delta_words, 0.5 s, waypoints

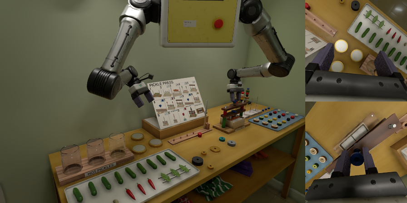R 570 389 1255, 3 94 -34, -100 0 -7, 30. L -35 315 966, 52 79 -32, -50 -2 -86, 94. Base. Camera 594, 0 31 95, 100 0 0

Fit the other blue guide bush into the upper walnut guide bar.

R down 16 near 7 tipaway 0 close 30 L right 0 B500500500
